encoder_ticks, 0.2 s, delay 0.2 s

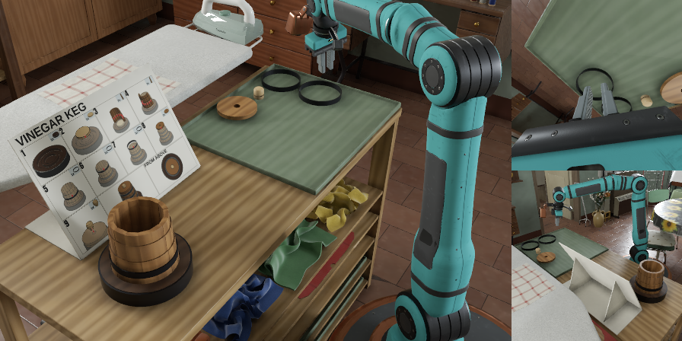R joints 31 4 96 -9 71 -7, 624 -375 156, 5 -21 -98, 37 91 -18, 17. Camera -172 965 938, 49 -63 -60, -79 -62 0
2398,2097,3139,1940,2853,1971,17

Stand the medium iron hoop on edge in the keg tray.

2490,2221,3063,2026,2880,1933,17
